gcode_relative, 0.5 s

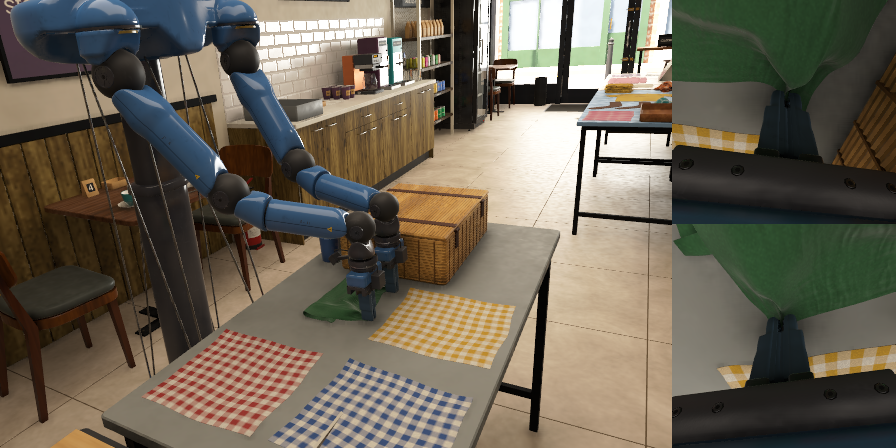R 603 -62 814, 5 0 -100, 0 100 0, 3. L 598 88 814, 5 0 -100, 0 100 0, 3. Base. Camera 1115 -1030 1451, -49 80 -34, 87 49 -7

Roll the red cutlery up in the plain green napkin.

T1 G91 G1 X0.0 Y0.5 Z0.0 A0.0 B0.0 C0.0 S0.0
T2 G91 G1 X0.0 Y0.6 Z0.2 A0.0 B0.0 C0.0 S3.4
